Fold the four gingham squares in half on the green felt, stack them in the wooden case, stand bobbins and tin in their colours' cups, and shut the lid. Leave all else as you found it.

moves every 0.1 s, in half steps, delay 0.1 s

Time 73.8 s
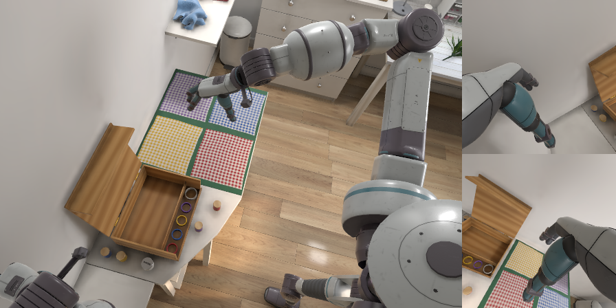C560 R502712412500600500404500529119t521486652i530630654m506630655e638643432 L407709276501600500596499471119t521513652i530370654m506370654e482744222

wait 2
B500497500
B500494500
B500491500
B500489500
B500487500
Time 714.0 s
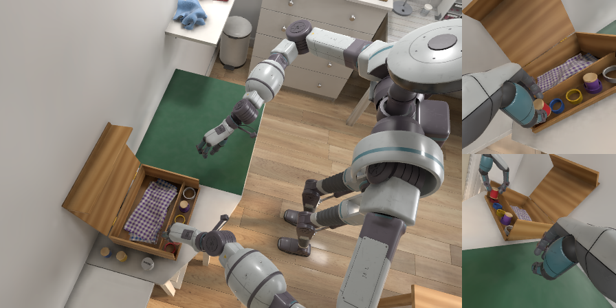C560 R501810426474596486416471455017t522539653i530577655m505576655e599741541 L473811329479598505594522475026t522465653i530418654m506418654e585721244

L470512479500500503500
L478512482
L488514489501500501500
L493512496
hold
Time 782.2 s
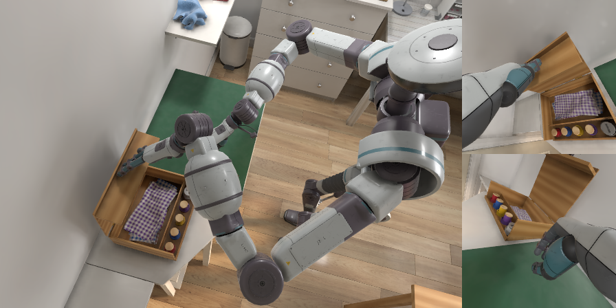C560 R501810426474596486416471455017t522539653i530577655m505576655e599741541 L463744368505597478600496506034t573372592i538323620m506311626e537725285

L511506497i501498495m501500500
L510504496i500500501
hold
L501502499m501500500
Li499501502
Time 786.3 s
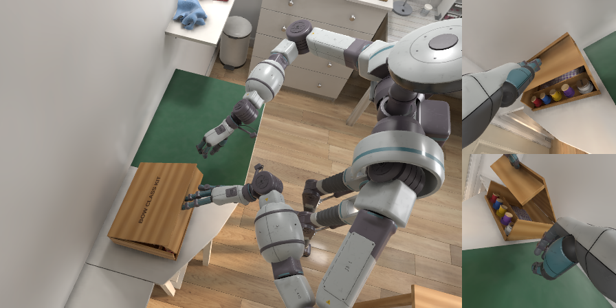C560 R501810426474596486416471455017t522539653i530577655m505576655e599741541 L509791355476596486597525507035t573372592i537323619m506310625e574732253

Lm501498497
hold
L500500500
L501504499499502501500
L504510499
L507518498499502504500
L510526498500500506500
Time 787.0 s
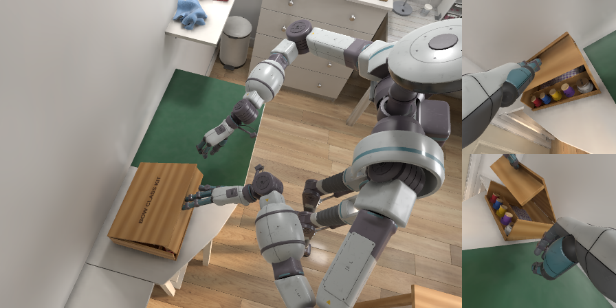C560 R501810426474596486416471455017t522539653i530577655m505576655e599741541 L510792355476596486596525507035t573372592i537323619m506310625e575732252

L511532497m501498498
L511536497501500504500e506506497
L511540497502502507500
L510542498502500507500
L508542497500500506500
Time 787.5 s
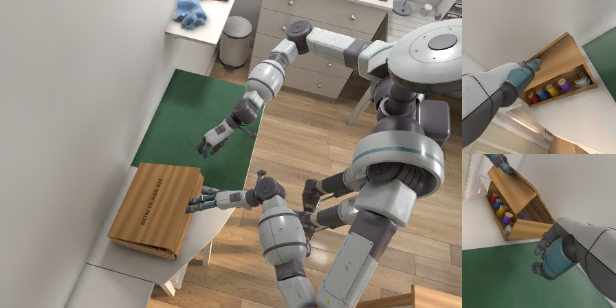C560 R501810426474596486416471455017t522539653i530577655m505576655e599741541 L513801354471595486595530507035t573372592i537323619m506311626e577735252

L507542498500500506500
L507544498502502507500
L506542500
L504540499501500504500
L501536499500500506500
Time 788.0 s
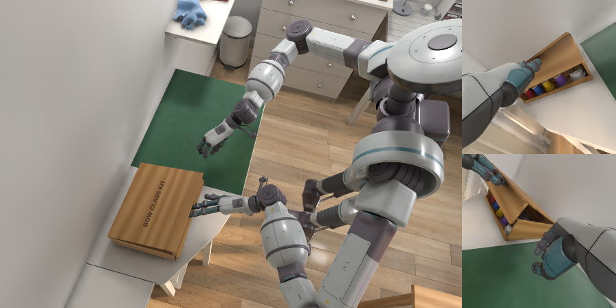C560 R501810426474596486416471455017t522539653i530577655m505576655e599741541 L514812354467594488594534507035t573372592i537323619m506311626e579740253

L501534499500500506500
L500532500501500504500
L500530500501500504500e500510506
L500528500m499497496
L499522501501500504500
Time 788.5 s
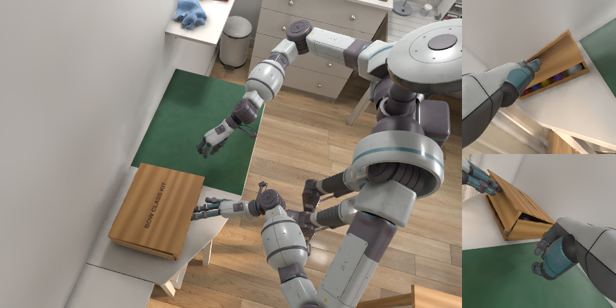C560 R501810426474596486416471455017t522539653i530577655m505576655e599741541 L514821354464593488593537508035t573372592i537323619m507311626e580744254

L500522500
L497518500500500503500
L497514500
L499512501500500503500
L500510500
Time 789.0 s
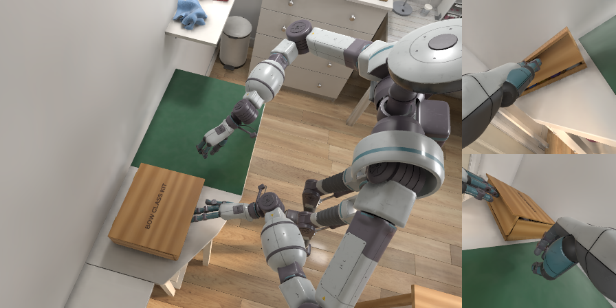C560 R501810426474596486416471455017t522539653i530577655m505576655e599741541 L514826354462592489592539508035t573372592i537323619m506311626e581747255

L500512500
L500510500500502503500m501497496
L500508500
L499508501
L499508501m501497497
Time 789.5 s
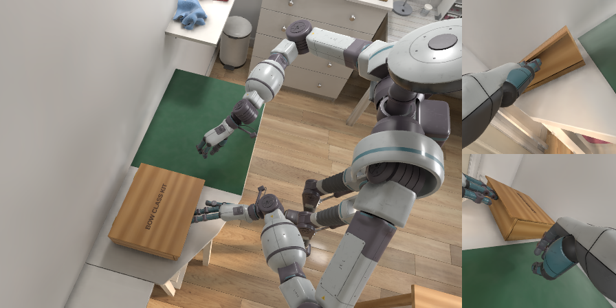C560 R501810426474596486416471455017t522539653i530577655m505576655e599741541 L514828354461591489591540508035t573372592i537323619m506311625e582748256

L497508500500500503500m501497498
L497508500m501498498
L497508500m501498498
L499510501
L500510500m501498497
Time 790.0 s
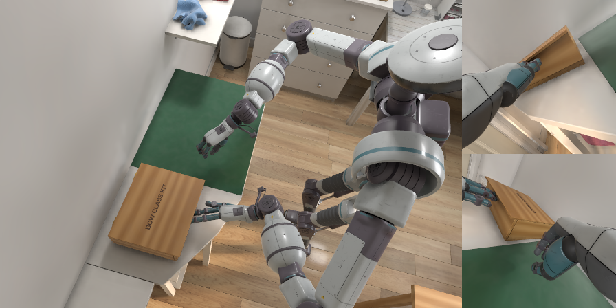C560 R502810426474596486416471455017t522539653i530577655m505576655e599741541 L514830354459591489591542508036t573372592i537323619m506309624e582749257

Lm501497497
Lm502498498
Lm502500499
hold
Lm502500500
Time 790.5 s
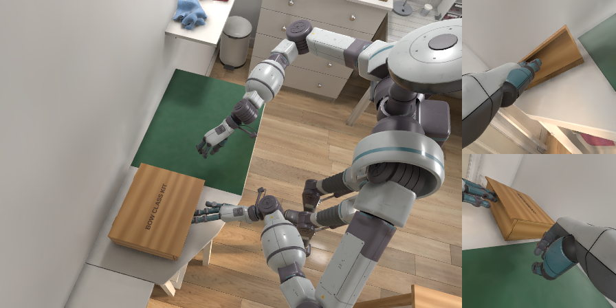C560 R501810426474596486416471455017t522539653i530577655m505576655e599741541 L514831354459591489590542508036t573372592i537323619m506307622e582750257

Lm502502502
Lm502502503
Lm502504505
hold
L507502498m501504504
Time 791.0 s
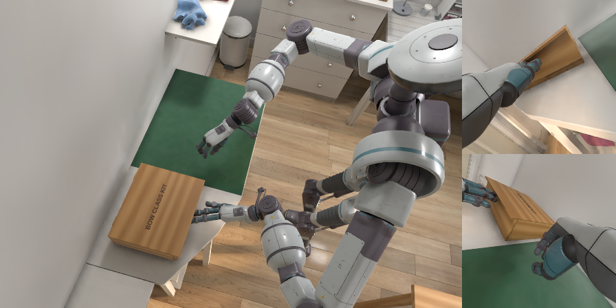C560 R501810426474596486416471455017t522539653i530577655m505576655e599741541 L514831354459591489590542508035t573372592i537323619m507309625e582750257

L515500495
L527500492m499500500
L535496489
L542490488m499498499e508484486
L545478488e507478484
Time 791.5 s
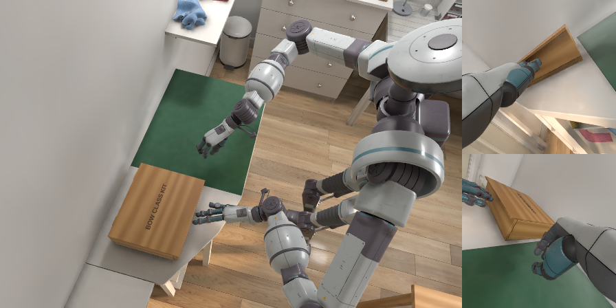C560 R501810426474596486416471455017t522539653i530577655m505576655e599741541 L520831352460591489591541508034t573372592i537323619m507311626e584748254

L544464486
L539454488500500497500
L532454489501504496500
L527456492503506491500
L522456491503508491500
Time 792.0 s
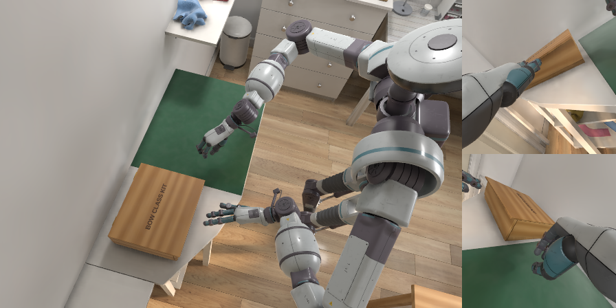C560 R501810426474596486416471455017t522539653i530577655m505576655e599741541 L530821349461592491592540506035t573372592i537323619m507310626e587738249

L520456491504508490500
L520456494504508490500
L517460494503508491500
L510470496501506493500
L503486497501504496500
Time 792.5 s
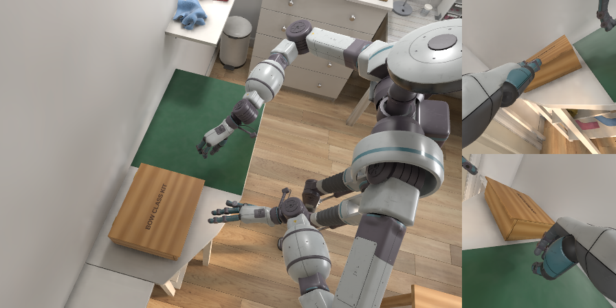C560 R501810426474596486416471455017t522539653i530577655m505576655e599741541 L535810348468595496595532501035t573372592i537323619m507310626e588724243

hold
hold
hold
R501496501t500499500i500501500m501502500
R504494504t500495500i500504500m501505500
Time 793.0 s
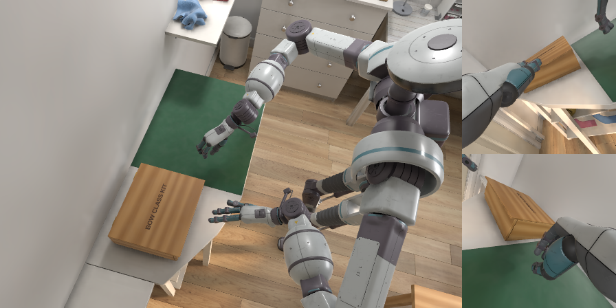C560 R501810426474596486416471455017t522539653i530577655m505576655e599741541 L535810348469595496595531500035t573372592i537323619m507310626e588723243

R509488505500502500500t500492500i500507500m500508500
R510484507t500490500i500510500m500510500
R514478508501502499500t500489500i500511500m500511500
R516476512501504499500t500489500i500511500m500511500
R520472514500504497500t500488500i500511500m500511500
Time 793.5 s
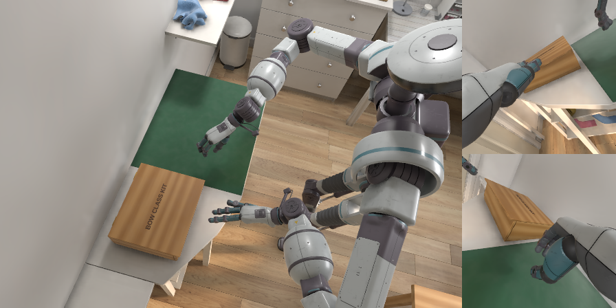C560 R504806428475596487415472456042t521527653i530589655m506589655e602739544 L535810348469595496595531500035t572372592i537323619m507310626e588723243

R520472514500504497500t500488500i500511500m500511500
R520468514t500488500i500512500m500511500
R521472512501504499500t500488500i500512500m500512500e512478517
R521470512501504499500t500488500i500511500m500512500
R520472514501504499500t500488500i500511499m500511500
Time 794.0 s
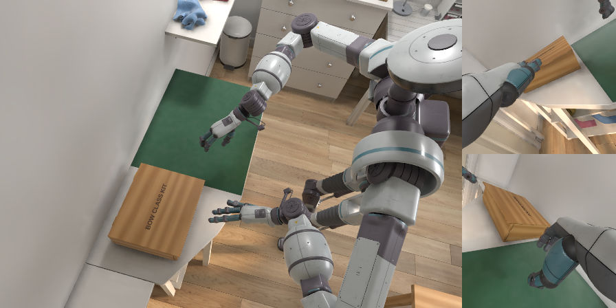C560 R509799432475596488413473459077t521509653i530607655m506607655e605734548 L535809348469595496595531500035t572372592i537323619m507310626e588723243

R520470514t500489500i500511500m500511500
R520470514500504497500t500489500i500511500m500511500
R520470514t500490500m500511500
R519474512500504497500t500489499i500507500m500511500
R516478510501502499500i500506499
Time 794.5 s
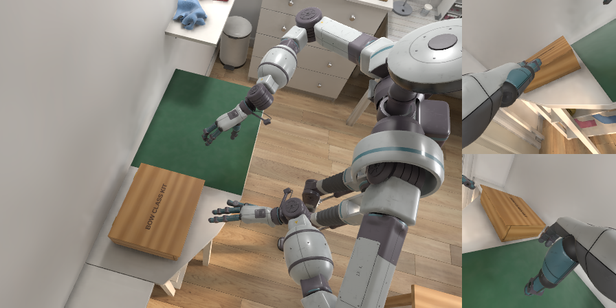C560 R514792435476597489412474461112t521491653i530623655m506624655e609731552 L535810348469595496595531500035t572372592i537323619m507310626e588723243

R513482510501502499500i500506499
R509486505
R504490504
hold
R501500501
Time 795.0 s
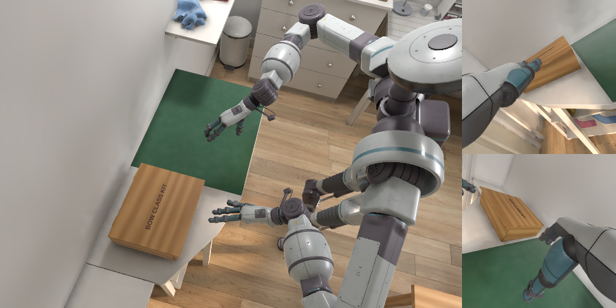C560 R517788437477597490411475462119t521486652i530628654m506630655e611729553 L535810348469595496595531500035t573372592i537323619m507310626e588723243

hold
hold
hold
hold
hold
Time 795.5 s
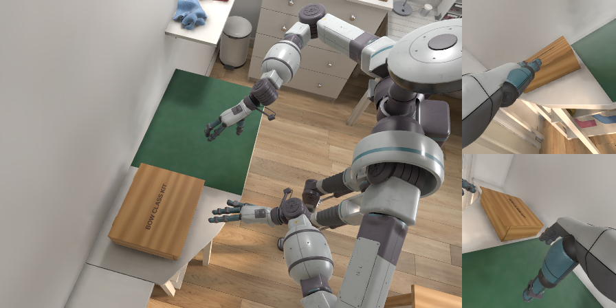C560 R517788437477597490411475462119t521486652i530628654m506630655e611729553 L535810348469595496595531500035t572372592i537323619m507310626e588723243

hold
hold
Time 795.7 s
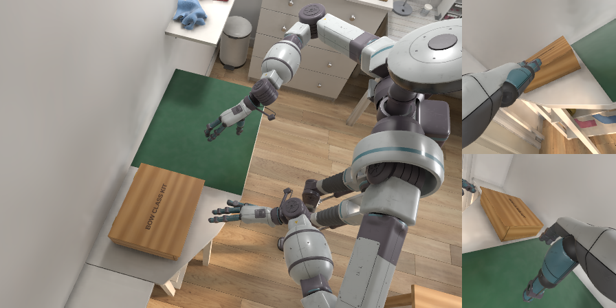C560 R517788437477597490411475462119t521486652i530628654m506630655e611729553 L535810348469595496595531500035t573372592i537323619m507310626e588723243

hold
hold
hold
hold
hold
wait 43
done
